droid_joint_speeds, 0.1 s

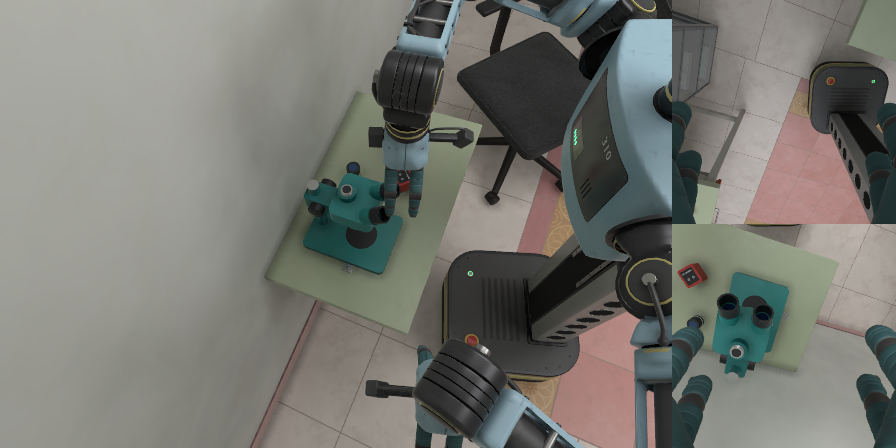R joints 115 6 -89 82 115 -97 -12, 411 55 477, 0 0 -100, 0 100 0, 101, tips 19 -58 132, 19 59 132, -19 59 132, -19 -59 132. L joints 43 88 -16 118 -78 114 -58, 352 391 446, 0 0 -100, 0 -100 0, 112, tips 19 66 131, 19 -66 131, -19 -66 131, -19 66 131. Torso joints 783. Base. Camera 421 436 1124, 13 -41 -90, -99 -10 -10

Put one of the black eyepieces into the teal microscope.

[-0.21, 0.63, -0.10, 0.41, -0.23, 0.07, -0.26, 0.25, 0.000, 0.065, -0.006, 0.000, -0.045, -0.005, 0.000, -0.045, -0.005, 0.000, 0.045, -0.005, -0.01, 0.02, 0.00, 0.01, 0.01, -0.02, 0.00, 0.00, 0.000, 0.000, 0.000, 0.000, 0.000, 0.000, 0.000, 0.000, 0.000, 0.000, 0.000, 0.000, 0.000, 0.000, 0.000, 0.00]
